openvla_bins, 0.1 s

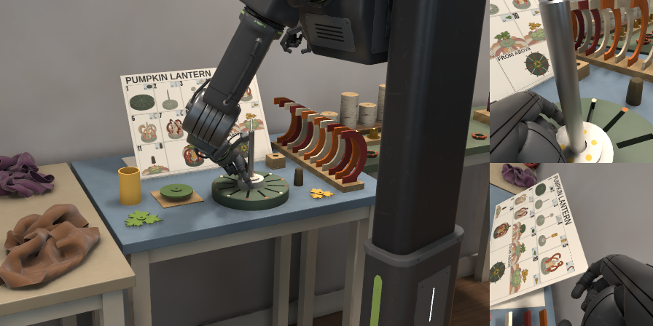R 153 -324 1912, -1 94 35, -97 -10 23, 15, tips 14 20 91, 15 59 92, 6 37 62, -8 34 55, -18 33 50. L 12 41 1689, 53 80 30, 2 34 -94, 43, tips 13 -1 105, 13 -75 105, 6 -38 52, -9 -36 47, -18 -35 43. Base. Camera 1472, 1 -94 -35

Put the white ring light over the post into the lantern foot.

128 128 128 128 128 128 50 128 128 128 128 128 128 128 128 128 128 128 128 128 128 128 128 128 128 128 128 128 149 128 131 128 128 125 128 128 128 128 128 128 128 128 128 128 128 128 128
